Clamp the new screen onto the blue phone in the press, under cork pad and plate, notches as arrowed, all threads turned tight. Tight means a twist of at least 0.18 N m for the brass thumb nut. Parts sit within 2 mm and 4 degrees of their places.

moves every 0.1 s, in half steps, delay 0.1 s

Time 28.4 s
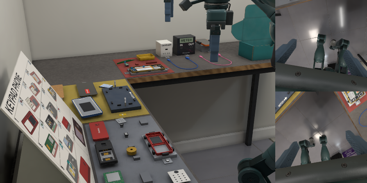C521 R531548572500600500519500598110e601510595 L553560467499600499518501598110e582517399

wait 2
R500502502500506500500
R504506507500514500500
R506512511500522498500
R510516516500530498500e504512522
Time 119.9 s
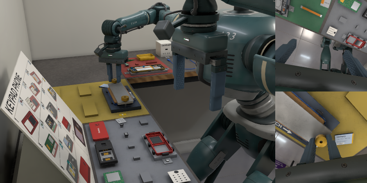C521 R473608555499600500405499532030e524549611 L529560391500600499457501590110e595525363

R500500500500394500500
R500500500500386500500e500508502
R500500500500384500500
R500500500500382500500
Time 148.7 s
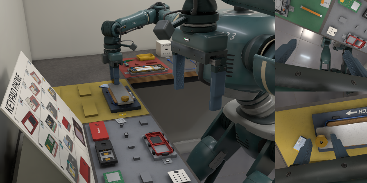C521 R473608555500600500535500406044e524548611 L529560391500600499457501590110e595525363

R500500500500500500473
hold
hold
hold
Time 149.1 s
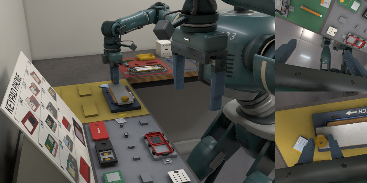C521 R473608555500600500535500406027e523548610 L529560391500600499457501590110e595525363

hold
hold
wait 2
R500500500500508500500
R500500500500518500500
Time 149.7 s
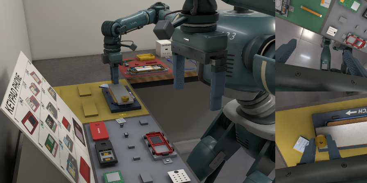C521 R473608555500600500534500406025e523548610 L529560391500600499456501590110e595525363

R500500500500524500500
R500500500500524500500
R500500500500518500500
hold
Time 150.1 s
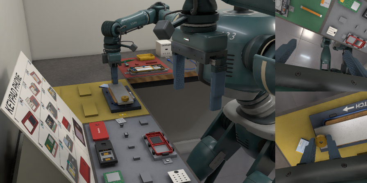C521 R473608555500600500521500402025e523548610 L529560391500600499456501590110e595525363

hold
R500500500500502500515
hold
hold
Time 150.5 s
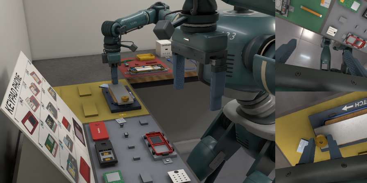C521 R473608555500600500519500402033e523548610 L529560391500600499457501590110e595525363

hold
hold
hold
R500480500
R500456500500500500530
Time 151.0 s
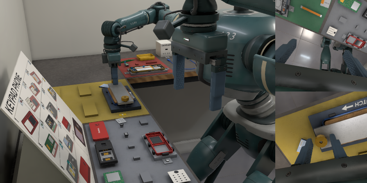C521 R473608555500600500518500402040e523548610 L529560391500600499457501590110e595525363

R500426500
R500410500
R498408500
R500420498
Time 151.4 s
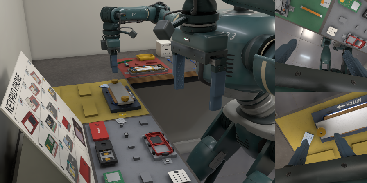C521 R474592555500600500518500402064e523548610 L529560391500600499456501590110e595525363

R500442498
R500460500
R498480500
R500494500
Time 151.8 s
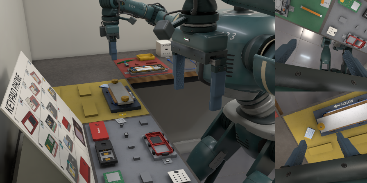C521 R474582555500600500518500402070e520550609 L529560391500600499457501590110e595525363

hold
hold
hold
hold
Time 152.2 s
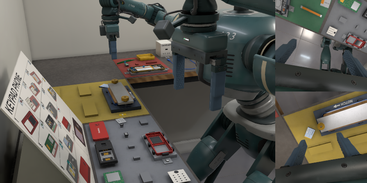C521 R474581555500600500518500402070e519550609 L529560391500600499457501590110e595525363

hold
hold
hold
hold
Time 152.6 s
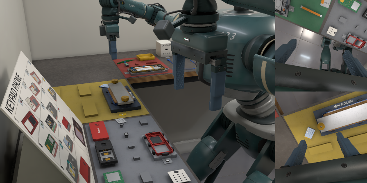C521 R474581555500600500518500402070e519550609 L529560391500600499457501590110e595525363

done
